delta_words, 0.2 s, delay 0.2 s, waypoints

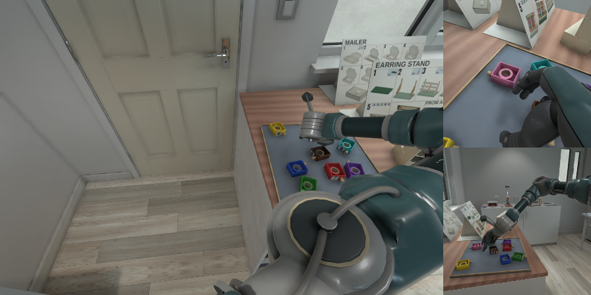R 346 533 542, -8 87 49, 99 0 17, 59, tips 15 10 124, 24 84 125, 7 84 125, -10 40 66, -21 39 60. Base. Head -50 48. Camera 1422, 0 74 67, 100 0 0

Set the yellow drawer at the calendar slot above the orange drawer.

R left 80 away 60 ccw 3 close 1t500500500i501500500m500500500r500499500l500500499 B500500500 E502500
